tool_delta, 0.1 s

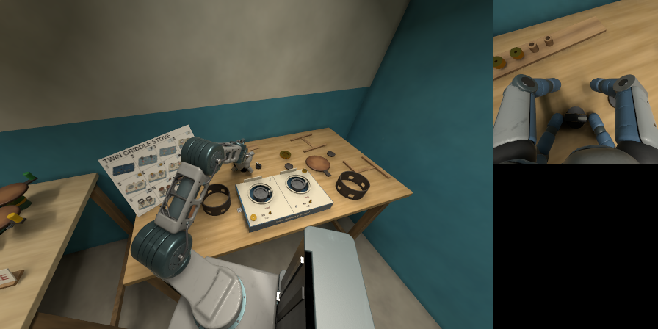R -18 682 763, 7 78 62, 65 44 -62, 75, tips 0 -46 157, 46 0 158, 0 47 158, -47 0 157. Base. Head -77 42. Camera 723, 0 67 74, 100 0 0

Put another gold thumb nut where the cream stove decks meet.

R501499499500500500515t500493500i508500500m500507500r493500500 B500500500
